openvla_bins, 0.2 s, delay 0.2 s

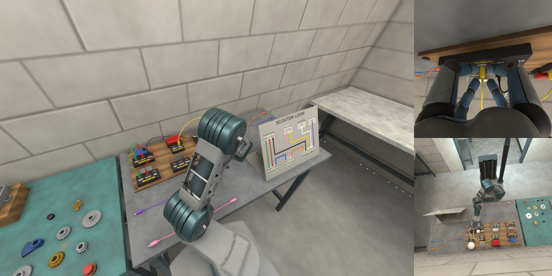R 68 46 902, -15 0 99, -78 -62 -12, 32, tips 0 -26 157, 26 0 157, 0 25 157, -23 0 157. Base. Head -28 42. Camera 1555, 0 -74 -67

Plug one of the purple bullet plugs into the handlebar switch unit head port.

132 125 104 128 128 128 51 128 123 130 138 128 132 128 136 131 119 128 132 128 128 128 128 128
